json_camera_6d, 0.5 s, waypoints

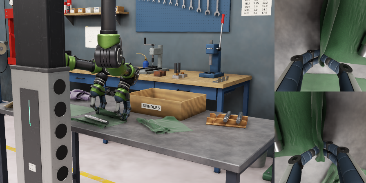R -74 132 1775, 3 98 21, 65 -18 74, 0, tips 0 -7 143, 12 5 145, -12 6 145. L -213 107 1911, 3 98 21, -65 18 -74, 0, tips 0 6 143, 12 -5 145, -12 -6 145. Base. Camera 458, 0 -99 -17
{"right": {"position": [-0.074, 0.132, 1.775], "rotation": [-0.760, -0.114, 0.640, 0.649, -0.179, 0.739], "gripper": 0.000, "thumb": [0.000, -0.007, 0.143], "index": [0.012, 0.005, 0.145], "middle": [-0.012, 0.006, 0.145]}, "left": {"position": [-0.213, 0.107, 1.911], "rotation": [0.758, 0.117, -0.641, -0.651, 0.183, -0.737], "gripper": 0.000, "thumb": [0.000, 0.006, 0.143], "index": [0.012, -0.005, 0.145], "middle": [-0.012, -0.006, 0.145]}, "base": [0.000, 0.000, 0.000]}

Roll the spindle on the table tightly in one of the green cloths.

{"right": {"position": [-0.073, 0.138, 1.777], "rotation": [-0.757, -0.113, 0.643, 0.652, -0.167, 0.739], "gripper": 0.000, "thumb": [0.000, 0.007, 0.136], "index": [0.012, -0.006, 0.140], "middle": [-0.012, -0.005, 0.140]}, "left": {"position": [-0.213, 0.114, 1.913], "rotation": [0.759, 0.118, -0.640, -0.651, 0.170, -0.740], "gripper": 0.000, "thumb": [0.000, -0.006, 0.137], "index": [0.012, 0.004, 0.140], "middle": [-0.012, 0.004, 0.140]}, "base": [0.000, 0.000, 0.000]}
